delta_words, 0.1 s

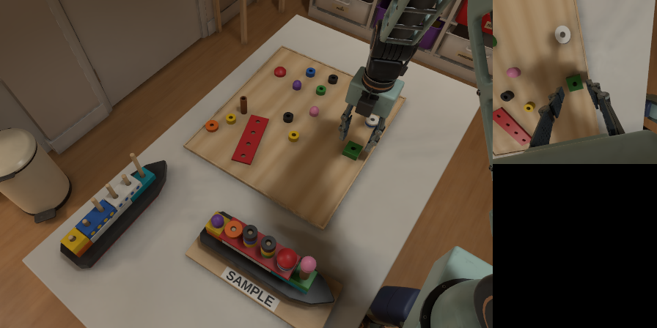R 253 694 534, 1 100 -1, 84 -1 -55, 54. Base. Camera 767, -2 83 55, 100 2 0

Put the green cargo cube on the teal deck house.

R down 5 tipaway 0 B500500500
